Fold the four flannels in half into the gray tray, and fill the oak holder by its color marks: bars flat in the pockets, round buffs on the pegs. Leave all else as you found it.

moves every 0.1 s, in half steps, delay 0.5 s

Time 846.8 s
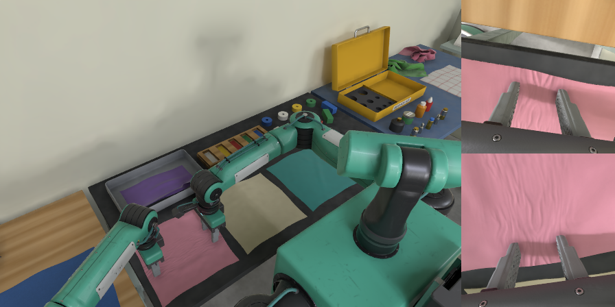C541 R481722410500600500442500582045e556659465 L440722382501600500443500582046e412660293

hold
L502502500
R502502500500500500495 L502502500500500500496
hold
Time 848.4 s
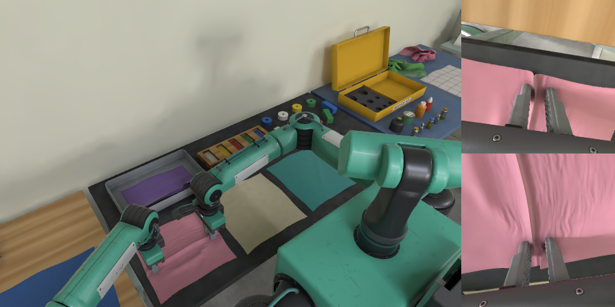C541 R481722410501600500442500582019e556659464 L441722382500600500443500582018e412660294

hold
R504504500500500500496 L500502500500500500497
hold
L500502500
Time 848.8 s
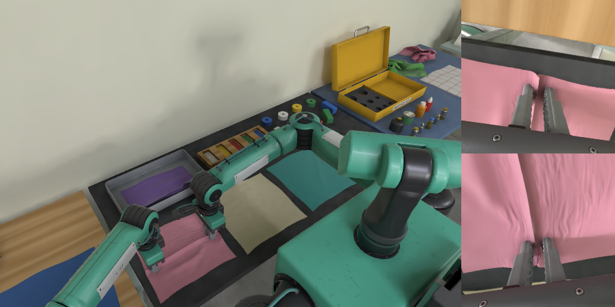C541 R481722410500600500442500582010e556660464 L441722382500600500443500582009e412660293

hold
hold
hold
hold
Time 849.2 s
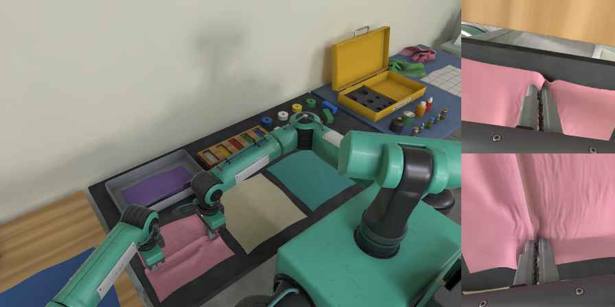C541 R481722410500600500442500581004e556660465 L441722381501600500443501582003e412660293

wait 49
R504492502 L500492500
R504480502 L500480500
R504470500500502500495 L502470500502500502495
R504464498e496476498 L504464498
R504462498 L502462498
R502462500 L502462500
R502462502 L502460500
R502458502 L502458500
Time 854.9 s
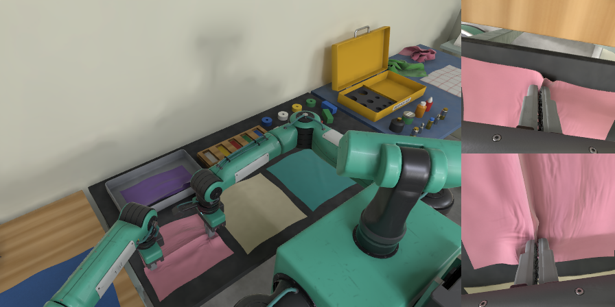C541 R481719410500600499442500582002e557658465 L441719382500600500443500582002e412659293

R502454502 L502454502
R502452504 L500452504
R502450506 L500450506
R500450508502500500500e502488500 L500450506e498480514
